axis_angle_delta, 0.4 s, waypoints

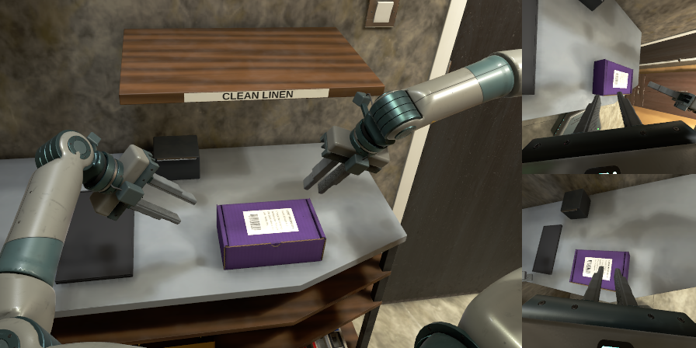R 616 -13 178, 46 24 -86, -25 -89 -38, 26. L 647 276 179, 3 -74 -67, 3 -67 74, 40. Base. Camera -90 502 827, 71 -38 -59, -43 -90 6

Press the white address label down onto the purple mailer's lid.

right position: -6.7 -6.0 1.9; rotation: -0.63 0.77 -0.08 0.5; gripper: 4.0
left position: 0.0 0.0 0.0
base: 0.0 0.0 0.0
